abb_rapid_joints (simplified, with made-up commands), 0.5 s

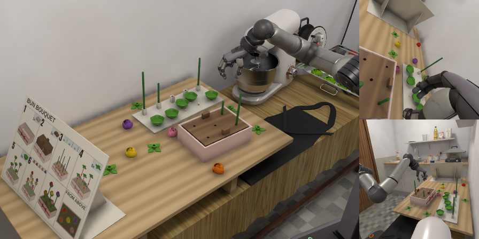R joints 141 111 69 119 -113 -91 31, 373 -444 353, 0 1 -100, 90 -44 -1, 28, tips 13 19 105, 20 60 105, 5 60 105, -8 34 55. Torso joints 701. Base. Camera 1140 714 1167, -35 -72 -59, -91 42 2
MoveAbsJ [141.0,111.1,68.6,118.6,-112.8,-90.5,30.8], v10, fine, tool0;
g_MoveTo 28.2;
Set_thumb [12.6,19.0,104.5];
Set_index [19.7,59.5,105.3];
Set_middle [5.0,60.2,105.2];
Set_ring [-8.2,33.7,55.5];
Set_torso [700.6];
Set_base [0.0,0.0,0.0];

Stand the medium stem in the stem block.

MoveAbsJ [140.8,108.2,70.3,87.2,-108.6,-81.1,1.5], v300, fine, tool0;
g_MoveTo 28.1;
Set_thumb [12.8,19.1,104.6];
Set_index [19.4,59.9,105.3];
Set_middle [5.0,60.4,105.2];
Set_ring [-8.2,33.7,55.7];
Set_base [0.0,-0.1,0.0];
